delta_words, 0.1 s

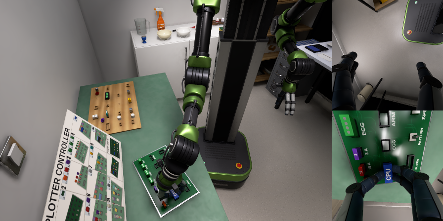R -4 713 300, 10 99 4, 84 -11 53, 12, tips 0 -14 143, 12 16 146, -12 15 146. L 589 701 736, -5 93 -36, 12 37 92, 126, tips 0 75 145, 12 -74 147, -12 -74 147. Base. Camera 1594, -3 69 72, 100 4 0

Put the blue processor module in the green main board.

R right 1 up 1 tipaway 0 open 3t500498500i500502500m500502500 L right 0 tipaway 0
